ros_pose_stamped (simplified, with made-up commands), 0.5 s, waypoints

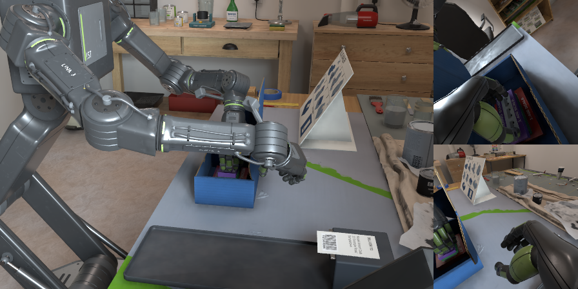R 575 -201 870, -35 53 -77, 82 58 2, 30, tips 16 25 124, 21 69 125, 4 72 125, -12 71 121, -28 73 109. L 448 14 790, 0 0 -100, -2 100 0, 62, tips 15 -8 125, 21 -85 126, 4 -85 125, -13 -85 122, -28 -88 110. Base. Camera 567 -1153 1324, -12 92 -38, 99 13 0
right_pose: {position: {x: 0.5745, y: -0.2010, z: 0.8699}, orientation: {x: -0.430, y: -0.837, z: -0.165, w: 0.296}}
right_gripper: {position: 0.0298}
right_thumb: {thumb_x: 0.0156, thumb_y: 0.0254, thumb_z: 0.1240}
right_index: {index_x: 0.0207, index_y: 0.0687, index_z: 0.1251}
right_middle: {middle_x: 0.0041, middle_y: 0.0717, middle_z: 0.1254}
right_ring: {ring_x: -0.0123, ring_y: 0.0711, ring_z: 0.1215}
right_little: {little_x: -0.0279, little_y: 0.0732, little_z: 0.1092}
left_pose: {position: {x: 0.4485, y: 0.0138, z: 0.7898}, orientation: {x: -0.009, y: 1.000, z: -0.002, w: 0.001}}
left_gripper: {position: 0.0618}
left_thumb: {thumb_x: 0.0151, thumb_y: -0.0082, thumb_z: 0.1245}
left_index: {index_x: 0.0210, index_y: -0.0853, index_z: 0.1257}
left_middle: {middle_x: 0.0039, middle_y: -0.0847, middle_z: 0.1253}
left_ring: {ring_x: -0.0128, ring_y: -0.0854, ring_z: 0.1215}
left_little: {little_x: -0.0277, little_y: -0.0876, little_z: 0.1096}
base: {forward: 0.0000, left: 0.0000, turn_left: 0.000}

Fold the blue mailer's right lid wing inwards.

right_pose: {position: {x: 0.5790, y: -0.1360, z: 0.8620}, orientation: {x: -0.430, y: -0.835, z: -0.166, w: 0.301}}
right_gripper: {position: 0.0389}
right_thumb: {thumb_x: 0.0148, thumb_y: 0.0192, thumb_z: 0.1242}
right_index: {index_x: 0.0207, index_y: 0.0744, index_z: 0.1253}
right_middle: {middle_x: 0.0041, middle_y: 0.0746, middle_z: 0.1254}
right_ring: {ring_x: -0.0123, ring_y: 0.0751, ring_z: 0.1215}
right_little: {little_x: -0.0279, little_y: 0.0772, little_z: 0.1093}
left_pose: {position: {x: 0.4481, y: 0.0149, z: 0.7854}, orientation: {x: -0.010, y: 1.000, z: 0.002, w: 0.000}}
left_gripper: {position: 0.0635}
left_thumb: {thumb_x: 0.0154, thumb_y: -0.0083, thumb_z: 0.1247}
left_index: {index_x: 0.0210, index_y: -0.0865, index_z: 0.1247}
left_middle: {middle_x: 0.0039, middle_y: -0.0877, middle_z: 0.1253}
left_ring: {ring_x: -0.0128, ring_y: -0.0855, ring_z: 0.1216}
left_little: {little_x: -0.0277, little_y: -0.0870, little_z: 0.1097}
base: {forward: -0.0001, left: 0.0000, turn_left: 0.000}
